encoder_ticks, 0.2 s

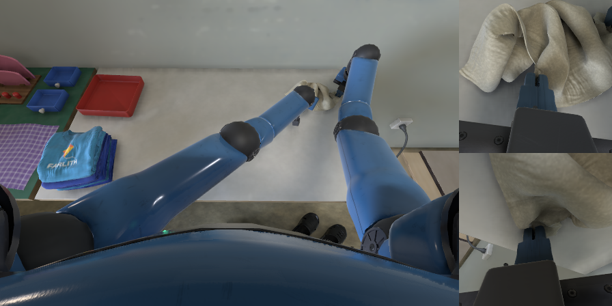R joints 22 55 44 -4 -83 -160, 725 -489 17, 24 -18 -96, 66 75 3, 2. L joints -44 62 19 -13 -38 18, 675 -324 20, 60 -39 -70, -55 -83 0, 3. Torso joints 507. Base. Camera 91 2 634, 47 0 -88, 1 -100 0
2294,2676,2548,1998,1108,229,2,1544,2759,2269,1905,1620,2250,3,507,0,0,2048

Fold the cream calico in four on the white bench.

2292,2680,2523,2000,1125,232,3,1545,2795,2190,1895,1659,2264,6,507,0,0,2048
